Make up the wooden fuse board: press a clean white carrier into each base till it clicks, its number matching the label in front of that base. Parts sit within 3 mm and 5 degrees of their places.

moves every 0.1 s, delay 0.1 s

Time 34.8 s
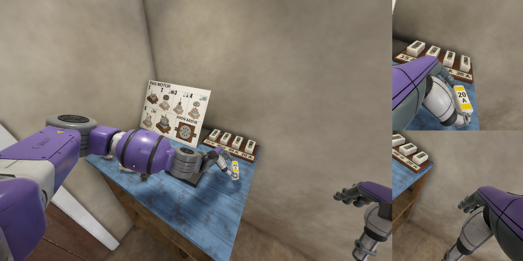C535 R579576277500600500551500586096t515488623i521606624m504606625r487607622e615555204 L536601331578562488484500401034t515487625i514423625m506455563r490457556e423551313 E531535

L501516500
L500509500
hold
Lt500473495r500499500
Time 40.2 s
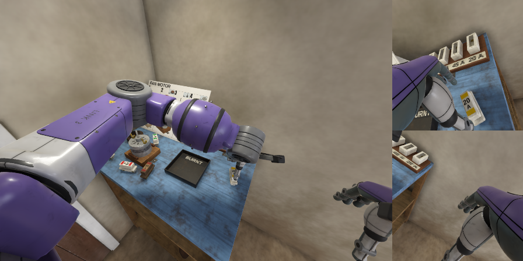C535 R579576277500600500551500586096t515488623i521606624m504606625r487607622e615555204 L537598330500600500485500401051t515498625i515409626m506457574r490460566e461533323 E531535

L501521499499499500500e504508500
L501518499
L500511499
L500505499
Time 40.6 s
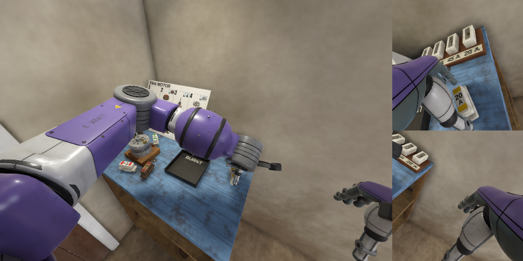C535 R579576277500600500551500586096t515488623i521606624m504606625r487607622e615555204 L537606330500600499486499401051t515498625i515409626m506457574r490460566e463536323 E531535

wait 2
Lt500498500i500502500
Lt500492500i500508500
Lt500489500i500511500
Lt500489500i500511500
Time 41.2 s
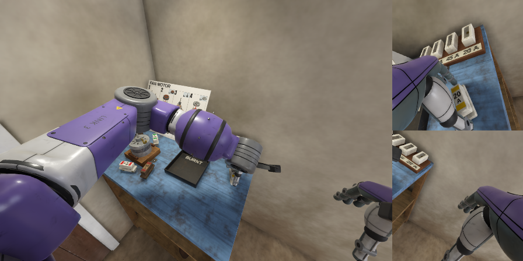C535 R579576277500600500551500586096t515488623i521606624m504606625r487607622e615555204 L537606330500600499486499401044t515494625i515413626m506457574r490460566e463536323 E531535

Lt500490500i500511500
Lt500490500i500498500
Lt500497500i501505500
Lt501488499i502515498m500500497r500500498
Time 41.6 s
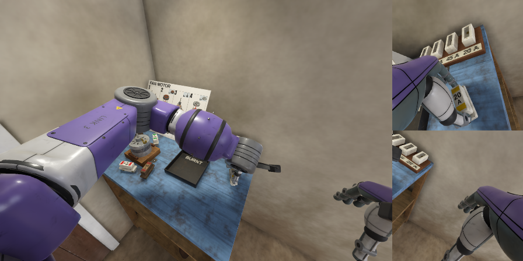C535 R579576277500600500551500586096t515488623i521606624m504606625r487607622e615555204 L537606330500600499486499401034t515486625i514418626m506457574r490460566e463536323 E531535

Lt502481497i503527495r500500497
Lt502478495i503527494m500500497
L500498500t502474495i503527494m500500497r500500497
L500489500t502474494m500500497r500500497
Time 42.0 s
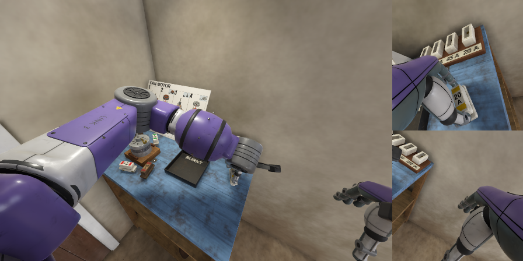C535 R579576277500600500551500586096t515488623i521606624m504606625r487607622e615555204 L537606330500600499486499401033t515487625i515422625m506457571r490460563e463536323 E531535

L501478501m500500497
L502465503500502500500m500500497r500500497
L505458507500505500500e495475499
L513459518500508500500t502474495m500500497r500499497
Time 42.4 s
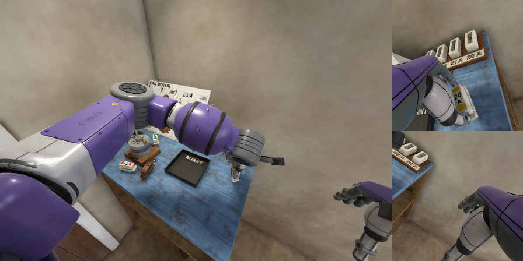C535 R579576277500600500551500586096t515488623i521606624m504606625r487607622e615554204 L538595331500600499484500401032t515486624i516422625m506457567r490460559e461529323 E531535

L521468529500510500500
L527481538500510500500
L531490541501510500500m500499498r500499499e518498498
L532496543501510499500e523503498
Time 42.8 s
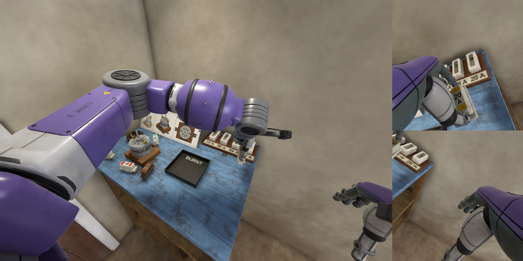C535 R579577277500600500551500586096t515488623i521606624m504606625r487607622e615555204 L547584343500600499471499404032t515486624i516422625m506457565r490459557e465526322 E531535

L532499543501510499500e526507497
L531502544500510499500m500499499r500499499e529509495
L531503543501510499500
L528511538501509499500
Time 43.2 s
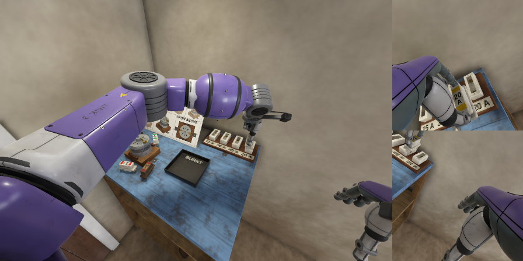C535 R579576277500600500551500586096t515488623i521606624m504606625r487607622e615555204 L560584361500600499457499410033t515486624i516422625m506455563r490458556e478529320 E531535

L522519530501507499500
L513522518501504499500
L505521507
L501514502
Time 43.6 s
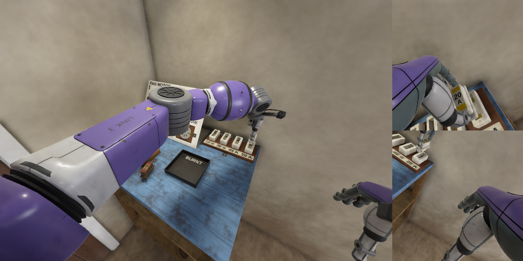C535 R579576277500600500551500586096t515488623i521606624m504606625r487607622e615555204 L567591372500600499449500414033t515486624i516422625m506455563r490457556e487536317 E531535

hold
hold
hold
L500501500500499500500
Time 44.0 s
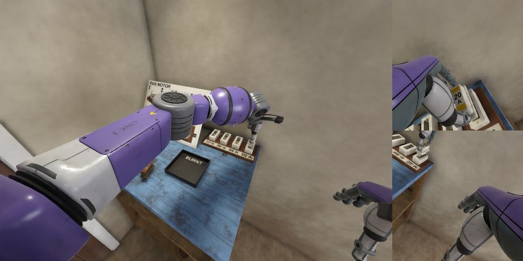C535 R579576277500600500551500586096t515488623i521606624m504606625r487607622e615555204 L567593372501600500450500414033t515486624i516422625m506455563r490457556e487537317 E531535

L500503501499498500500t503474495i502526494
L500505501499498501500
L500505500
L500506500
